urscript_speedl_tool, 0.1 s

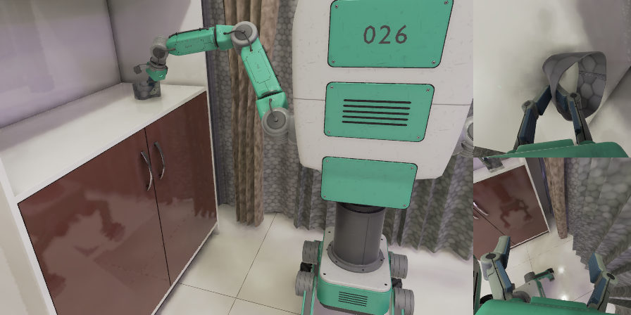R 504 424 1357, -69 50 52, 71 37 60, 116. L -383 379 1521, -36 87 35, -61 -50 61, 3. Base. Camera 1295, -2 42 91, 100 4 0

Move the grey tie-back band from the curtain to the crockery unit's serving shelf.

speedl(in_tool([0.000, 0.000, 0.000, 0.00, 0.00, 0.00]), a=5) # right
rq_move(0) # right
speedl(in_tool([0.000, 0.000, 0.000, 0.00, 0.00, 0.00]), a=5) # left
rq_move(167) # left
set_base([0.000, 0.000, 0.00])
